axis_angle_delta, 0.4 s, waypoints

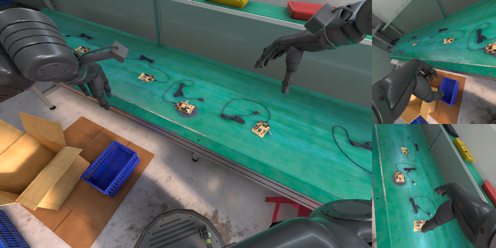R 405 -374 269, 0 0 -100, 100 0 0, 96, tips 15 -12 123, 21 106 124, 4 106 125, -13 107 122, -28 104 102. L 512 88 200, 0 0 -100, -100 0 0, 38, tips 18 -13 124, 23 -67 127, 4 -65 122, -14 -65 121, -31 -67 111. Camera 146 -27 511, 55 -22 -81, -30 -95 5

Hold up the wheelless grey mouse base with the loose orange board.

right position: 0.0 0.0 0.0; rotation: -0.68 -0.71 0.19 0.1
left position: 0.0 0.0 0.0; rotation: -0.72 -0.67 0.17 0.1; gripper: 1.7; thumb: 0.0 0.0 0.1; index: -0.2 2.4 -0.9; middle: 0.1 2.1 -1.3; ring: 0.2 2.2 -1.2; little: 0.8 2.0 -0.7
